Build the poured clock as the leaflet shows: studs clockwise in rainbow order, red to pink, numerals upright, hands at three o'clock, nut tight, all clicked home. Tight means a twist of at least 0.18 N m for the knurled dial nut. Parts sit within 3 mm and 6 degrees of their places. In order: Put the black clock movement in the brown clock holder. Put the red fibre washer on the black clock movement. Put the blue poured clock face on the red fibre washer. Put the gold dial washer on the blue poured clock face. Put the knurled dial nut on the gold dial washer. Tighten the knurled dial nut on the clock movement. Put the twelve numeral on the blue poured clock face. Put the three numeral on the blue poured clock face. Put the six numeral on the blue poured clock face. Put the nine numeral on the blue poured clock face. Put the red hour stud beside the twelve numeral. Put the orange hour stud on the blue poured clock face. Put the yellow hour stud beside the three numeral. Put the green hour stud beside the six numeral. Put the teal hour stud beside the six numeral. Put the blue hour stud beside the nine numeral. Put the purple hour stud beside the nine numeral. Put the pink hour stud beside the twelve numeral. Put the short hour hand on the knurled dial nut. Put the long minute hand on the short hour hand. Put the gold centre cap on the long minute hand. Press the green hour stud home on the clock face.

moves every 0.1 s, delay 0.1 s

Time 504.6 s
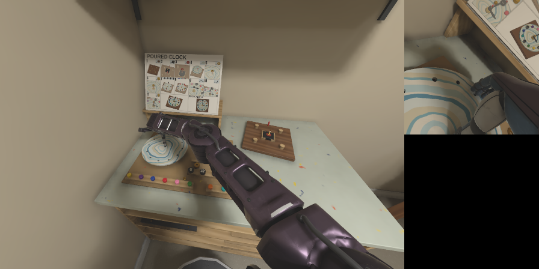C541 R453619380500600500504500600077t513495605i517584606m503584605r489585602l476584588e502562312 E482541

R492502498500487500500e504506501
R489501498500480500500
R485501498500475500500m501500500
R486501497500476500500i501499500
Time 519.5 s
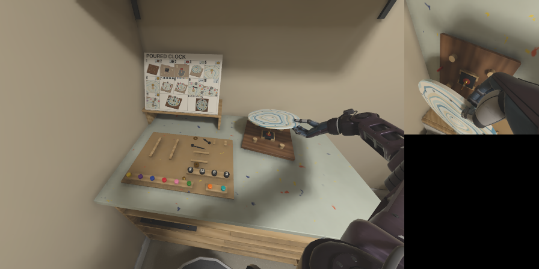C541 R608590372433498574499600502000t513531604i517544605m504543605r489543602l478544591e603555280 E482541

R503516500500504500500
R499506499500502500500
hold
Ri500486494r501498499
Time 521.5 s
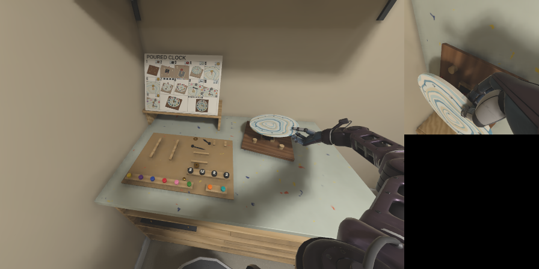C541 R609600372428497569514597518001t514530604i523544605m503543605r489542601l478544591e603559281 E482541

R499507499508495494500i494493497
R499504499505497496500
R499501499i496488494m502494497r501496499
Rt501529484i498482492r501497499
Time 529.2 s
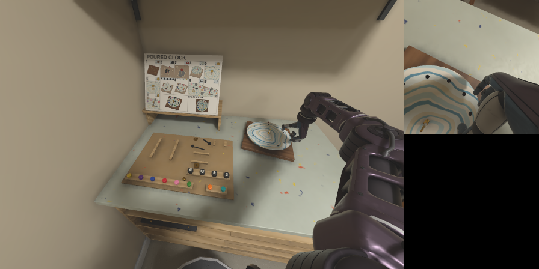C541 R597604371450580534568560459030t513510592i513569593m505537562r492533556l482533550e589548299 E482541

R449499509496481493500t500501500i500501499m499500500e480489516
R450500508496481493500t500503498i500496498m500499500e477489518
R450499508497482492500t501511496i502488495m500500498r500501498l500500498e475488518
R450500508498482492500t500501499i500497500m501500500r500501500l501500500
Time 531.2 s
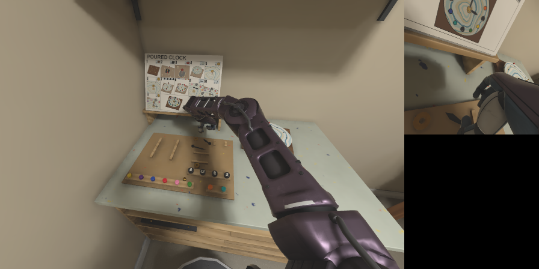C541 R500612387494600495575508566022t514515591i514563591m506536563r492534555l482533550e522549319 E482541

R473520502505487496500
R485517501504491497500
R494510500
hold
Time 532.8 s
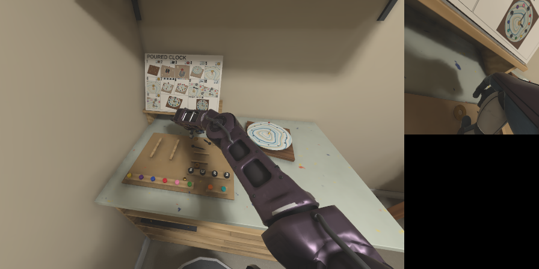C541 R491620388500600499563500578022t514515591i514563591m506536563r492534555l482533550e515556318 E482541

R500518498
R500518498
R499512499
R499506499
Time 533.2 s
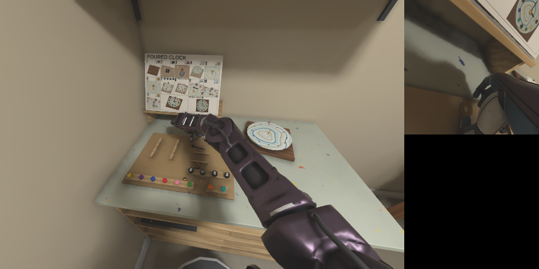C541 R491627388500600500562500578022t514515591i514563591m506536563r492534555l482533550e514561317 E482541

hold
hold
Rt500505500i500495500
hold
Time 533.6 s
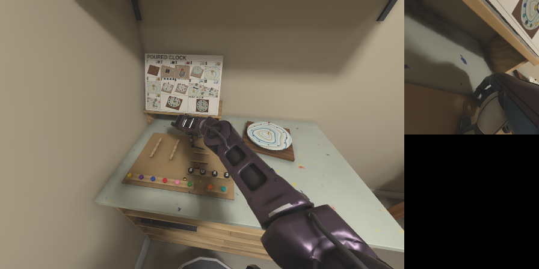C541 R491627388500600500562500578021t514516590i514563591m506536563r492534555l482533550e514561317 E482541

hold
Ri501495500
Rt501502500
Rt501500500i500496500
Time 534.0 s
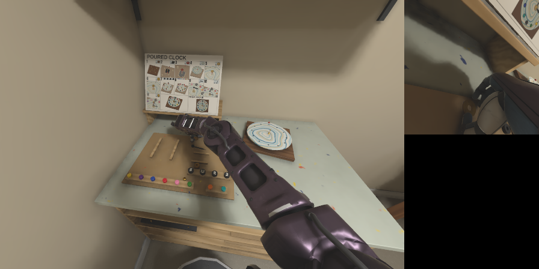C541 R491628388500600500562499578014t514521590i514557591m506536563r492534555l482533550e514561317 E482541

Rt500496500i500496501
Ri500496501
Ri500496501
Ri501496500
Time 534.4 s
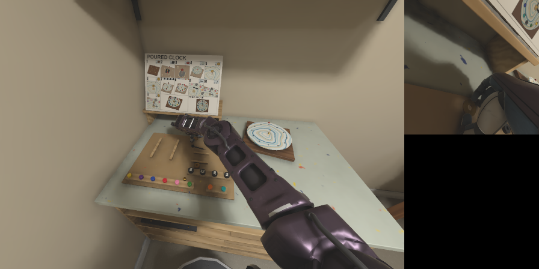C541 R491627389500600500562499578015t514517590i515553591m506536563r492534555l482533550e514561317 E482541

Ri501496500
Ri501496500
R499500498i500496501
Rt500501500i499500500
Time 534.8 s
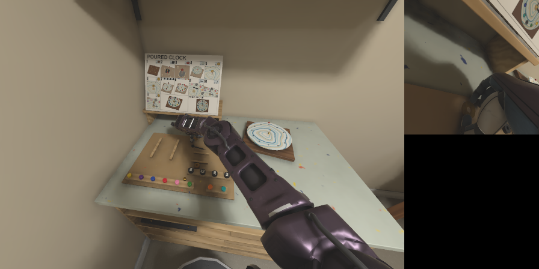C541 R491628388500600500562499578014t514517590i516550591m506536563r492534555l482533550e514561317 E482541

Rt500505499i500498499m500500498r500500499l501500499
Rm500500497r500500497l501500498
Rt501506499i501495498
Rm500500497l500500498
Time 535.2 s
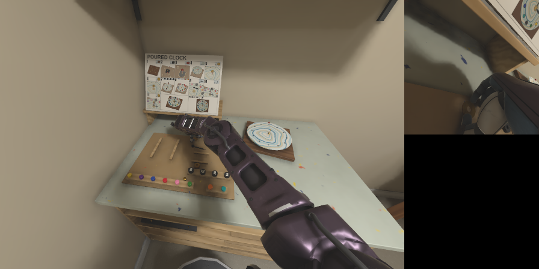C541 R491627388500600500562499578012t514519591i515552592m506536560r492534553l483533548e514561317 E482541

Rt500504498m500500497r500500498l500500498
Rt500503498r500500498
hold
Rm500500497r500500498l500500498
R500496499
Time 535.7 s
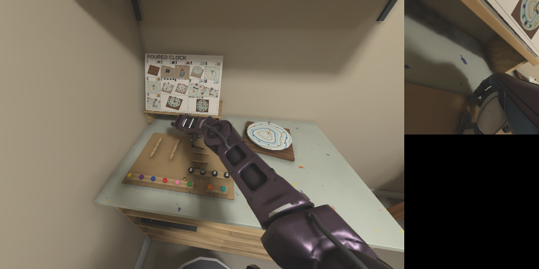C541 R491627388500600500562500578012t514520591i515552592m506537557r492534551l482533546e514561317 E482541

R500488499
R505473500500498500500t499503498m500500498r500501498l500501498
R512462499500495500500
R527458499500493501500
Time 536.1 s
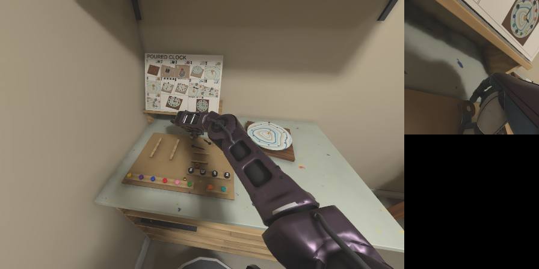C541 R493619388500600500560499580012t514520591i515552592m506537554r492535548l482534544e520553319 E482541

R541463499500493501500m500501499r499501499l500501499
R552471500500492500500
R556479500499492500500
R558486500499492500500
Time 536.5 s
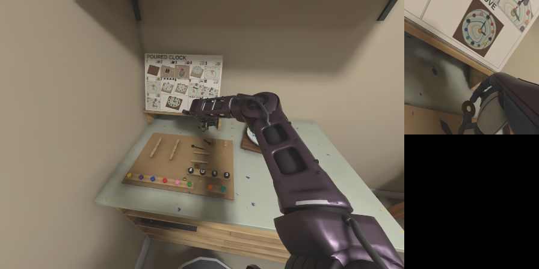C541 R511607389500600501551500586012t514520591i515552592m506538553r491535548l482535543e543541320 E482541

R558490500499492500500e557499489
R559493500500492500500
R560496500500492500500
R560498500500492500500
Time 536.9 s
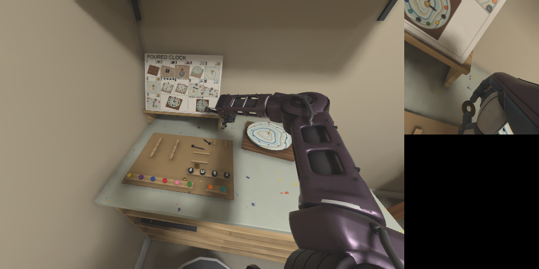C541 R535604389500600500541500591012t514520591i515552592m506538553r491535548l482535543e564541314 E482541

R560499500500492500500
R560499500500492500500
R559499499500492500500e531504481
R560499500500492500500e526503482
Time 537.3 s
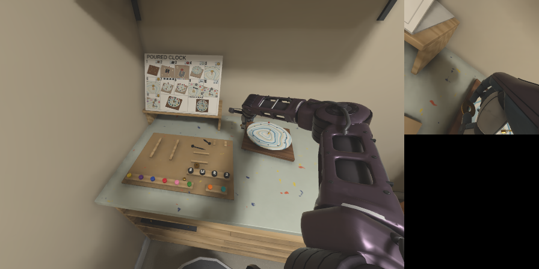C541 R559604389499600500530500595012t514520591i515552592m506538553r491535547l482535543e579543307 E482541

R559499500500492500500
R559501500501492499500
R558503500501492499500
R547507500500493499500
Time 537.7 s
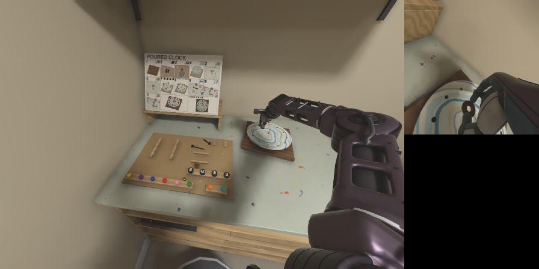C541 R585605390500600500518500598012t514520591i515552592m506538553r491535547l482535543e587546301 E482541

R533510499500495500500
R517508499
hold
R500500499
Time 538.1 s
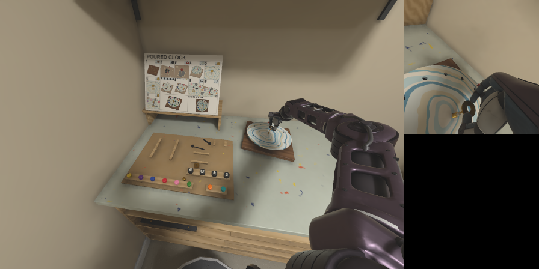C541 R592608390499600500515500599012t514520591i515552592m506538553r491535547l482535543e587550301 E482541

hold
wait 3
R498499499
R497499499
hold
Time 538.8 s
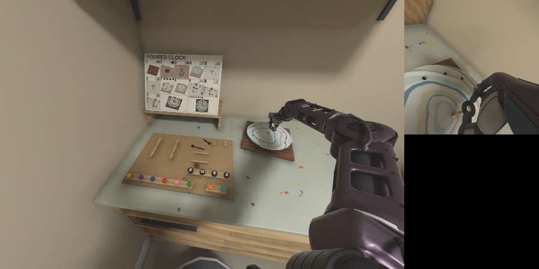C541 R592608390500600500515500599012t514520591i515552592m506538553r491535547l482535543e587550301 E482541

R499499499500499500500
hold
hold
R498500496500500499500
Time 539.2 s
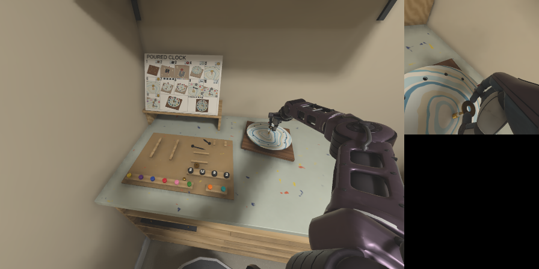C541 R592608390500600500514500599012t514520591i515552592m506538553r491535547l482535543e587550301 E482541

R497501494
R497504495
R498506498
R498508499
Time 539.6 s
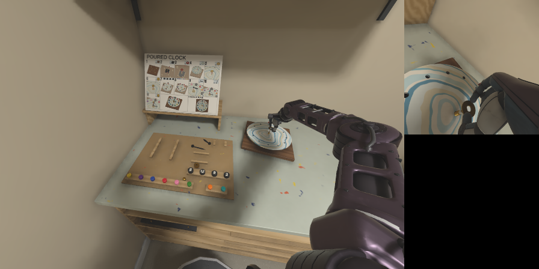C541 R591609389500600500514500599012t514520591i515552592m506538553r491535547l482535543e588550301 E482541

R499509499
R499509498
R499508499
hold
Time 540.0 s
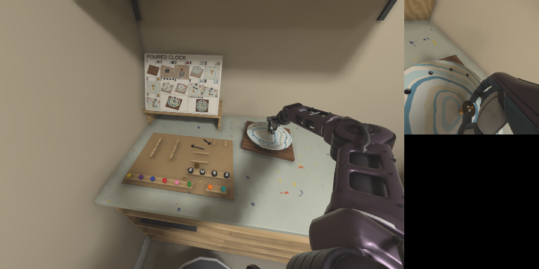C541 R591613389500600500514500599012t514520591i515552592m506538553r491535547l482535543e587552301 E482541

R500501499
Rt498502498r500501499
hold
hold
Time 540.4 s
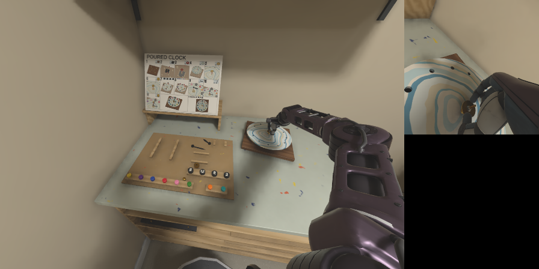C541 R591614389500600500514500599012t513520591i515552592m506538553r491536547l482535543e587552301 E482541

R499500499
R498503499
R498504499
R499505498
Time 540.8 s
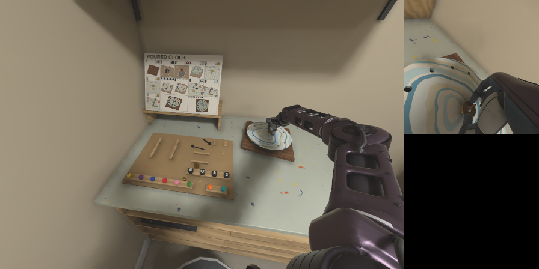C541 R591615389500600500514500599012t512520591i515552592m506538553r491536547l482535543e587553301 E482541

R499505498
R499505498
R499505498
R499504498
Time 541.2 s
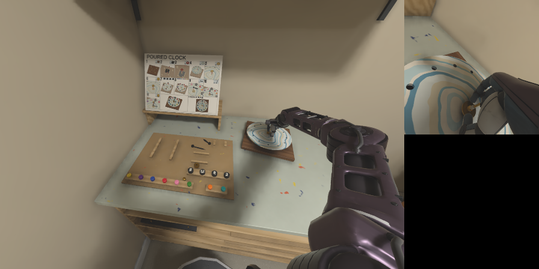C541 R591617389500600500514500599012t512520591i515552592m506538553r491536547l482535543e586554301 E482541

R499498498
hold
hold
Rt501503498
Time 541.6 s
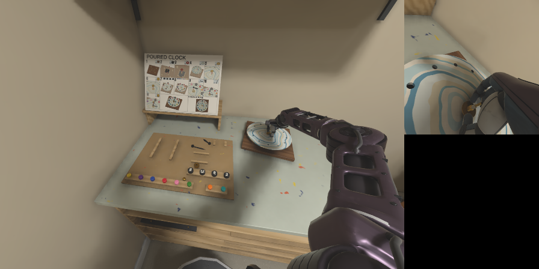C541 R591617389500600500514500599012t512520591i515552592m506538553r491536547l482535543e587554301 E482541

hold
Ri501493496
hold
R499499499500501500500
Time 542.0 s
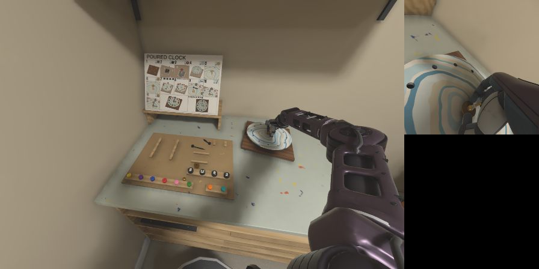C541 R591617389500600500514500599012t513520591i515552592m506538553r491536547l482535543e587554301 E482541

R500500499
R500501499
R499501499
R499501499
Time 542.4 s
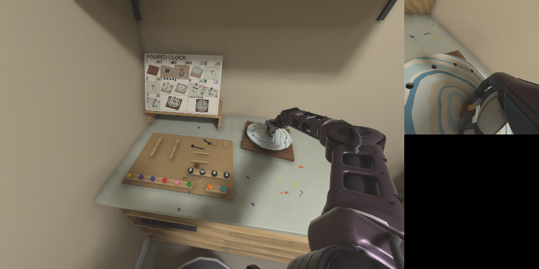C541 R591618389500600500515500599012t514520591i515552592m506538553r491536547l482535543e586554302 E482541

R499501499
hold
hold
Rt499502499i501494497
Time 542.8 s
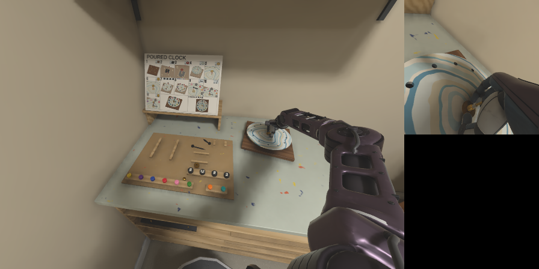C541 R591618389500600500515500599012t514520591i515552592m506538553r491536547l482535543e586554302 E482541

Rt500501499i501498499
Rt500499500i500501500
Rt500497500i500503500
R499500498500500501500t499494500i499505500
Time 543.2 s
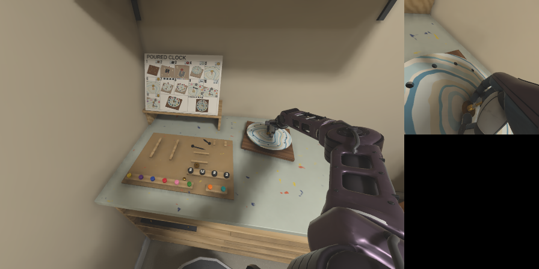C541 R591618389500600500515500599014t514519591i515552592m506538553r491536547l482535543e586554302 E482541

Rt500496501i499510500m500499504r500500501l500500502
R499499499500500500500t500497500i498510500m500500505r500498505l500499503
Rt500499499i498509499m500500505r500499504l501498505
R499498499t500499499m500500505r500498506l500499503
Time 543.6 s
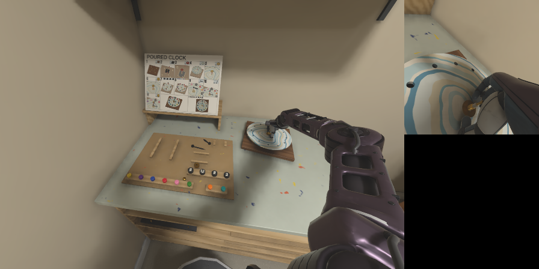C541 R591618389500600500515500599023t513515591i514563591m506537557r491535550l482534546e586554302 E482541

R499490499t500502499i500499500m500499505r500499505l501499504
R499479499t501505499i501494499m500499503r500499503l500500502
R499469499t501507499i501492499m500500498r500501498l501500499
R500464498t500500501i500500501m500500501r500500501l500500501
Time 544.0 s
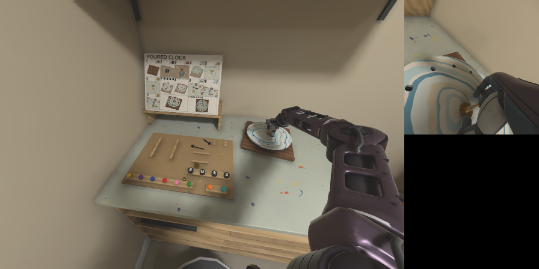C541 R591613389500600500515500599019t514517590i514561591m506536561r491534555l482533549e587551301 E482541

R500467499t500501500i500499500m500500501r500500501l500500501
R499475499t500498501i500502501
R499486499r500500501
hold
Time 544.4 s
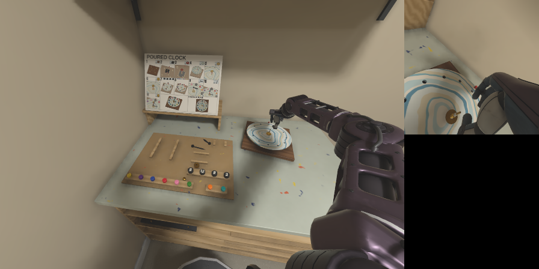C541 R591602389500600500515500599017t514519590i514560591m506536562r492534555l482533550e589548299 E482541

hold
R499499499
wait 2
B500500501
R500499498 B499499502
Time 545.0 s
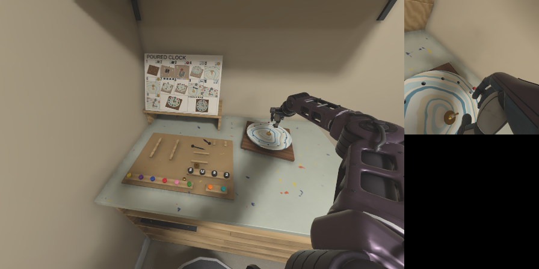C541 R591601389500600500515500599018t514518591i514560591m506536562r492534555l482533550e589548299 E482541

R500499498500501500500 B498498503
R501499497 B498497503
R502499497500501500500 B498497504
R502499497 B497496505
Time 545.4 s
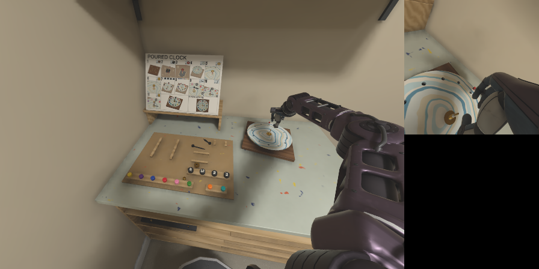C541 R592601389499600500516500599018t514518591i514560591m506536562r492534555l482533550e589548299 E482541

R501499497500501500500 B496495507
R501499497500502500500 B495495508
R503499496 B495494508
R502499496500502500500 B495494509
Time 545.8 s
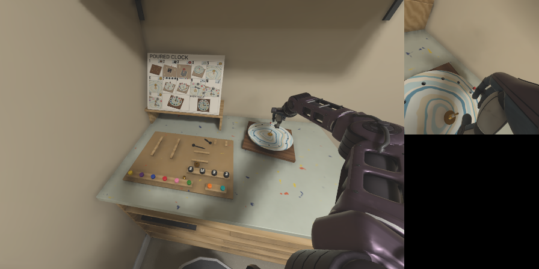C541 R593601388499600500518500598018t514518591i514560591m506536562r492534555l482533550e590548298 E482541

R503499496500502500500 B495493510
R503500496500502500500 B494493511
R504499495500502500500 B493492512
R504499494500503500500 B493491513
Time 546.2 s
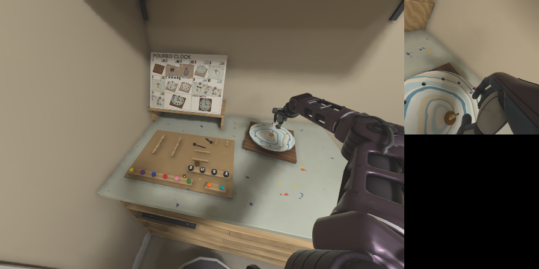C541 R595601386499600500521501598018t514518591i514560591m506536562r492534555l482533550e591548297 E482541

R504499494500503500500 B493490513
R504499495500503499500 B492490513
R505499495500503499500 B491490514
R504499494500503500500 B491490516
